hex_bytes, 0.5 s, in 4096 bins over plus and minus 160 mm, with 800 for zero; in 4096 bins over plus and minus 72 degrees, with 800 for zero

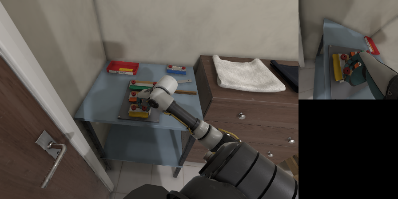R -15 553 479, 0 100 0, -74 0 68, 18, tips 15 31 124, 24 63 125, 6 64 124, -10 41 57, -22 41 51. Base. Head -39 44. Camera 611, 1 72 70, 100 -2 0

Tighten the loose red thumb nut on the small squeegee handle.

8058068047FE80DDDFF858028197F47F77EB7FE7FB7EB7FD7F48077F6800800800800800800800800
